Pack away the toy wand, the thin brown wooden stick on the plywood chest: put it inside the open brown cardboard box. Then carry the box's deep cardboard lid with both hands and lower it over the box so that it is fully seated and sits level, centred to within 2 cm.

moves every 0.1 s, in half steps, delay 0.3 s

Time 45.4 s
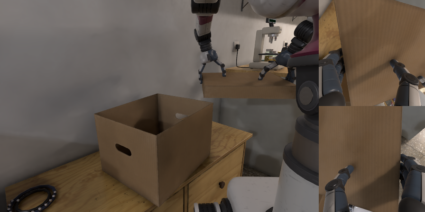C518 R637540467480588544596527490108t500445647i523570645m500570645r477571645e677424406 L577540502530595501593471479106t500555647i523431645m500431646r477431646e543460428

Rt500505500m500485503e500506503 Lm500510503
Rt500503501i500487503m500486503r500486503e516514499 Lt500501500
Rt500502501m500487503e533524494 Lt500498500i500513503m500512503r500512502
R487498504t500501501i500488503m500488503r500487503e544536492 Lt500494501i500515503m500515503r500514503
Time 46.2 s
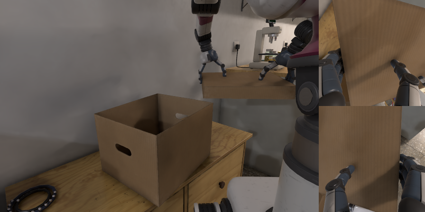C518 R637540467480588544596527490104t500447648i523569646m500569645r477570645e685429404 L577540503530596501593471478110t500557647i523429645m500429645r477430645e544460428

R458462499501490499500t500500499m500488503 L478468477499492499500t500495500i500514503m500514503r500513503
R439460497501486499500t500501500 L459466468499490499500m500513503
R424462495501482499500t500501500m500489503 L439468458499488499500t500497501i500513503r500512503
R413466492503480500500 L425472449499484499500t500498501i500512503m500512503
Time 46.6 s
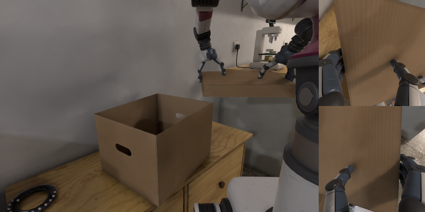C518 R636538467480588544596526491106t500446648i523569645m500570645r477570645e688430403 L575537502530595502593471479107t500555647i523430645m500431645r477431645e543453428

R408472490503478500500 L418476445499482499500t500499501r500511503
R407478488503478500500m500488503 L418482442499482499500m500511503
R406482490503476500500i500488503r500487503 L418488442499482499500t500499500i500511503
R406486487501476501500 L420492438497480500500i500512503
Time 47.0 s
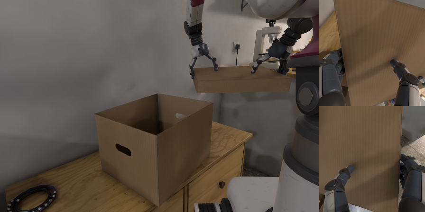C518 R624531465477588542597525499107t500446647i523570645m500570645r477571645e681424404 L561531495531595505595470487107t500555647i523430645m500431645r477431645e536432426

R407488486501476501500 L421492437497480500500t500498500i500513503m500513503r500512503
R406490484501476501500t500502500m500487503 L421494434497480500500t500497500r500513503
R406492484501474501500 L423496432499480499500i500514503
R404494483501474501500 L424498431499478499500
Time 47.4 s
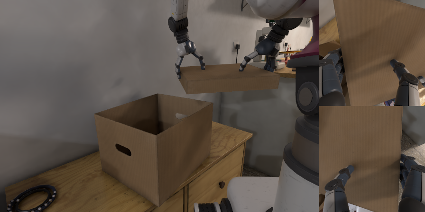C518 R608527463473588539596524512107t500446647i523570645m500570645r477571645e671421407 L541528484531595510595469500108t500555647i523430645m500430645r477430645e523418421

R407496480503474500500 L427500431499478499500
R407496480501472501500 L429500427497478497500
R406498479501472501500t500501500m500488503 L430502426497476497500
R406500476501472501500 L433502423497476500500i500513503
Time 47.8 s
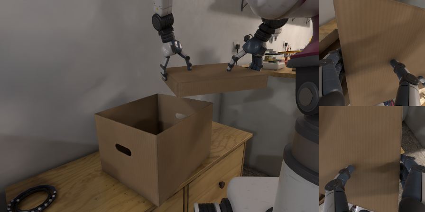C518 R594526460468588535594524525107t500446647i523570645m500570645r477571645e660421410 L525527472530594514594469511108t500555647i523430645m500430645r477430645e509409414

R407500474501472501500 L435502421499476499500t500498501
R407500474503470503500 L436502420499474499500r500512503
R405502471503470503500 L438504419499474499500
R406502470501470501500t500500501r500488503 L442504417499474499500
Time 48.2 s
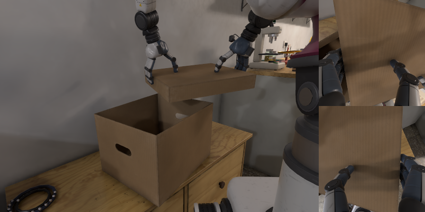C518 R575526456463588530588523541107t500446647i523570645m500570645r477571645e651423413 L505528455527594519590468528107t500555647i523430645m500430645r477430645e494404404

R406502467501468501500 L445506415499474499500t500497500r500513503
R405504466500468503500 L448508412499472499500i500514503
R408504466500468503500t500502500r500487503 L453508412499472499500
R425504469503474503500t500503500m500487503 L468506431499478499500e469496447
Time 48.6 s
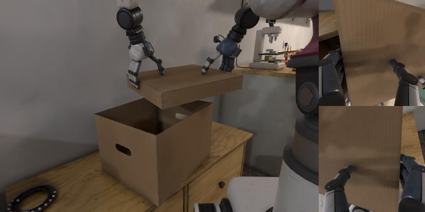C518 R561527452459588524581522555107t500446647i523570645m500570645r477571645e644429415 L492528441525594524585467542107t500555648i523430645m500430645r477430645e478402391

R441504473503480503500t500504500i500487503r500486503 L482506451499484499500e496492481
R453502476500484503500 L490504463499488499500i500513503e511490503
R455504479500484503500 L491504467499488499500t500498501r500512503e517490509
R454502477500484503500t500503500 L491504467500488500500e514492509
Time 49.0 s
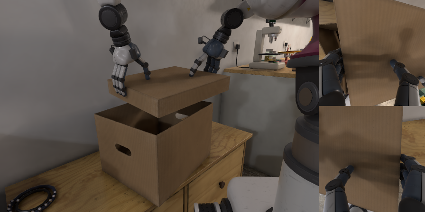C518 R544528447456588516568521570108t500445647i523570645m500570645r477571645e636437417 L479530421520594529574467558107t500555647i523430645m500430645r477430645e467401375

R448504474500482503500i500488503r500487503 L487506460500486500500e508496506
R447504473501480501500t500502500 L487508460501486499500e505500509
R454506474501484501500t500501500m500488503 L491508470501488499500t500497500e507500513
R467504479500488503500 L498504486500492500500i500514503r500513503e508498512
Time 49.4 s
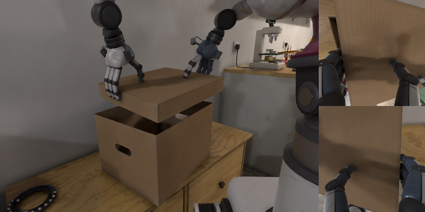C518 R537528444454588512561521576107t500446647i523570645m500570645r477571645e632441418 L474531413517594530568466565107t500555647i523430645m500430645r477430645e468399375

Ri500489503r500488503 Lt500496500e507498510
Rt500500501
L508500509t500497501i500513503
Lr500512503
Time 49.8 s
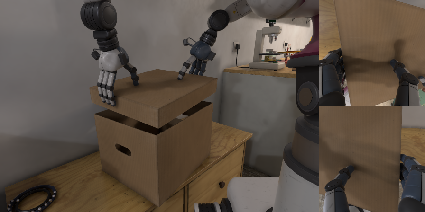C518 R531529442454588509555521581107t500446647i523570645m500570645r477571645e627445418 L471532405515593532563466570107t500555648i523430645m500430645r477430645e469399376

Rt500501500i500488503r500487503 Lt500498501
R488500487t500503500i500487503m500487503r500486503e501518504
Rt500504500m500486503e511544509
Re520564509 Lt500497500r500513503
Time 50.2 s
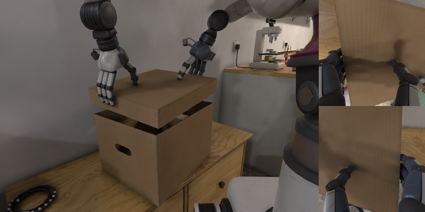C518 R530529441453588508554521581107t500446648i523570645m500570645r477571645e627445418 L470532405515593532562466570108t500555647i523430645m500430645r477430645e469399376

Rt500503500e520572506
R486502485m500487503e514572503 L507500507
R486516485500496503500t500502500e506560500 L507512507e506510524
R485532484498496504500i500488503r500487503 L504526507499502501500e508522547
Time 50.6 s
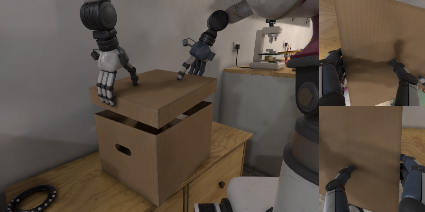C518 R530529442453588508554521581107t500446648i523570645m500571645r477571645e630452419 L471532405515593532562466570107t500555648i523430645m500430645r477430645e469399376

R485536484t500501500 L504530507r500512503e508526553
R486530485500496503500m500488503 L507528507e506526544
R488524487 L510524507t500498501e506524538
R488524487 L508522509e507524537
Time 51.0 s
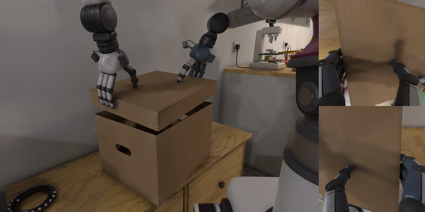C518 R530533441453588508554522581107t500446647i523570645m500570645r477571645e633464419 L470535404514594532563467570108t500555647i523430645m500430645r477430645e470401381

R486516497r500488503 L506514519e513516534
R486506505t500501500i500489503 L506506530e516508529
R484502507497496500500 L506504530499500499500t500497500e515504522
R484504501496496498500t500500501 L505508523496500496500t500496500i500514503r500513503e509510519
